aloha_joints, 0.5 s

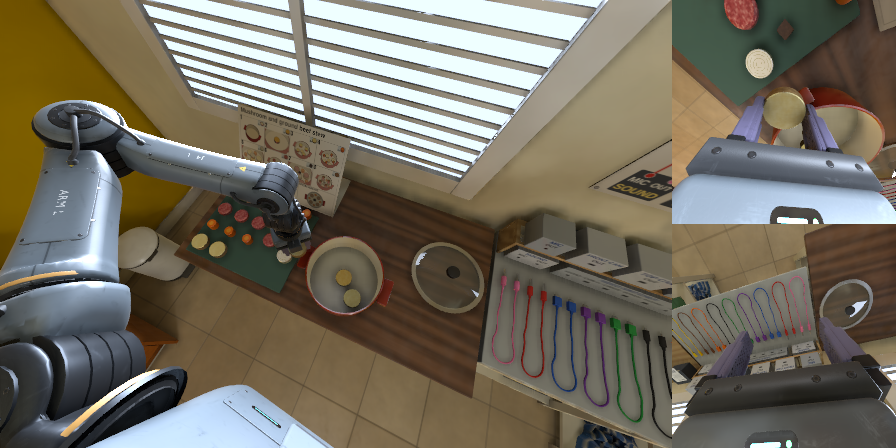R joints -10 135 5 103 -70 41 117, 413 -490 1196, 0 0 -100, 0 100 0, 94. L joints 95 52 -113 125 -73 -8 30, 363 245 920, 0 0 -100, 75 -66 0, 54. Torso joints 765. Base. Head 29 64. Camera 214 30 1557, 38 21 -90, 48 -88 0
[1.656, 0.913, -1.974, 2.186, -1.268, -0.145, 0.518, 0.57, -0.179, 2.352, 0.088, 1.792, -1.215, 0.708, 2.035, 1.00, 0.765, 0.000, 0.000, 0.000, 0.499, 1.117]

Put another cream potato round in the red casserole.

[1.628, 0.589, -1.927, 1.965, -1.253, -0.076, 0.632, 0.52, -0.177, 2.352, 0.088, 1.791, -1.216, 0.710, 2.033, 1.00, 0.764, 0.000, 0.000, 0.000, 0.499, 1.117]
